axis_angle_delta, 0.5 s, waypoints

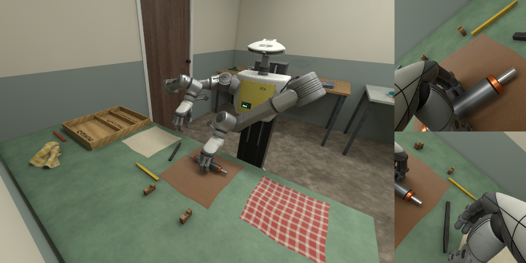R 553 -236 933, 0 0 -100, 100 -3 0, 38, tips 14 24 134, 25 78 135, 6 78 135, -11 78 132. L 642 -21 838, 0 0 -100, -100 2 0, 50, tips 13 -17 134, 25 -84 136, 7 -84 136, -12 -85 132. Base. Camera 1235 318 1410, -72 -49 -50, -58 82 3

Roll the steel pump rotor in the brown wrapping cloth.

right position: 0.0 0.0 0.0; gripper: 3.8; thumb: 0.0 0.0 0.0; index: 0.0 0.0 0.0; middle: 0.0 0.0 0.0; ring: 0.0 0.0 0.0
left position: -0.1 0.3 4.4; rotation: -0.01 0.02 -1.00 1.5; gripper: 5.0; thumb: 0.0 0.0 -0.1; index: 0.0 0.0 0.0; middle: 0.0 0.0 0.0; ring: 0.0 -0.1 0.0
base: 0.0 0.0 0.0
